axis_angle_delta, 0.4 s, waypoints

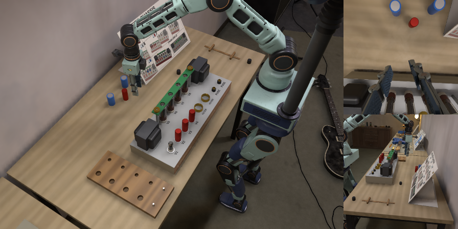R 535 304 998, -1 -1 -100, 32 -95 0, 42. Base. Camera -102 1049 2040, 32 -52 -79, -85 -52 0

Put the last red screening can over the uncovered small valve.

position: 10.9 -3.4 -7.6; rotation: 0.02 -0.05 -1.00 7.1
